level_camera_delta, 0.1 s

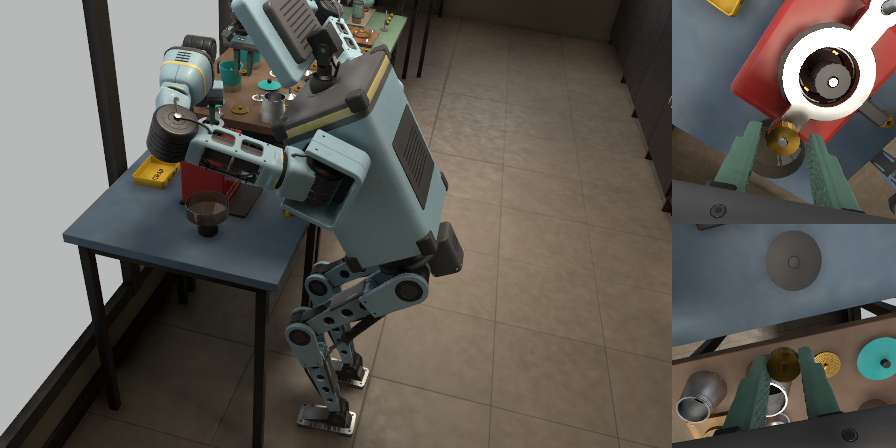R -208 781 1800, -1 100 0, -97 -1 23, 26. L -281 814 1495, -1 100 -1, 99 1 17, 39. Base. Camera 1837, 5 59 80, 100 -9 0

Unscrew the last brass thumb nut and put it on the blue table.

R500500500500500500474 L500503500500500500461
